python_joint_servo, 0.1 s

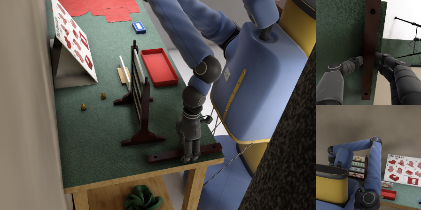R joints 127 -8 -94 105 -67 31 118, 470 328 28, 0 5 -100, -3 100 5, 24, tips 0 -23 176, 15 23 178, -15 23 178. Torso joints 320. Base. Camera 830 1099 1010, -22 -71 -67, -97 24 6
arm.servo_j([2.219, -0.142, -1.641, 1.834, -1.168, 0.542, 2.051])
arm.gripper.move(0.024)
arm.move_thumb(0.000, -0.023, 0.176)
arm.move_index(0.015, 0.023, 0.178)
arm.move_middle(-0.015, 0.023, 0.178)
torso.move(0.320)
base.move(0.000, 0.000, 0.000)

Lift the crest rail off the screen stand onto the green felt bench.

arm.servo_j([2.216, -0.143, -1.642, 1.836, -1.167, 0.538, 2.052])
arm.gripper.move(0.009)
arm.move_thumb(0.000, 0.002, 0.166)
arm.move_index(0.015, 0.003, 0.170)
arm.move_middle(-0.015, 0.002, 0.170)
